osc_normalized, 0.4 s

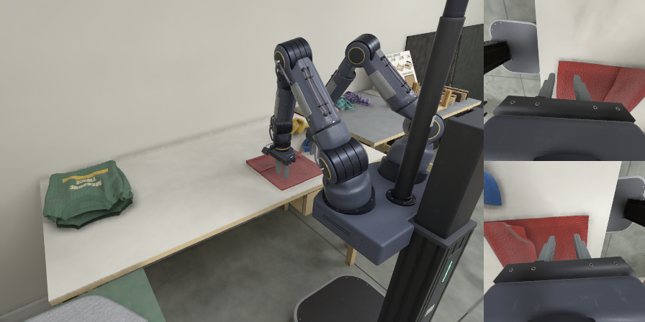R 446 -98 894, -1 4 -100, -100 -1 1, 37. L 401 137 897, 0 -6 -100, 100 0 0, 37. Base. Camera -430 847 1589, 74 -45 -50, -54 -84 -3

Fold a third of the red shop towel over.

[0.359, 0.107, -0.052, -0.039, -0.004, 0.000, 0.33, 0.000, 0.001, 0.000, 0.000, 0.000, 0.000, 0.33, 0.000, 0.000, 0.000]
